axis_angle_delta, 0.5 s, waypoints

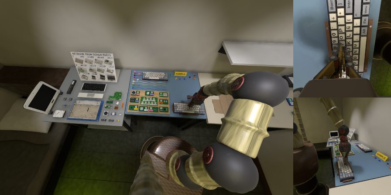R 533 8 47, 1 0 -100, -92 -40 -1, 0. Base. Camera 30 220 916, 40 21 -89, 46 -89 0

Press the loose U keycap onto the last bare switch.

position: 0.0 0.0 0.4; rotation: -0.29 0.95 -0.07 0.3; gripper: 4.0
base: 0.0 0.0 0.0
